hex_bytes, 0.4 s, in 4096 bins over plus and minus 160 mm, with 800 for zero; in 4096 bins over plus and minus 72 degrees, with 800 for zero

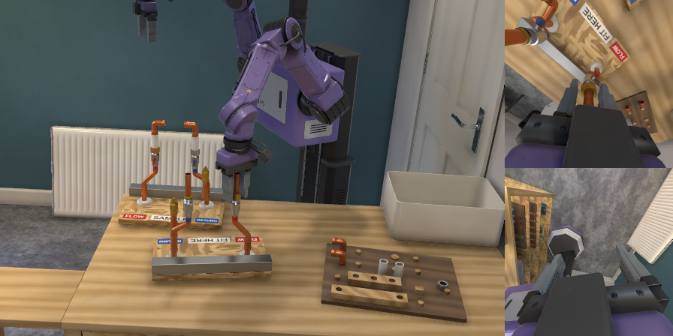R -357 456 2159, 0 100 0, -46 0 89, 94. L -12 671 1345, -1 100 0, 75 1 66, 38. Base. Camera 878, 2 41 91, 100 -4 0

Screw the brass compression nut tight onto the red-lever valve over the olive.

8008008008008008000007FA7F98008057F827397E800800800
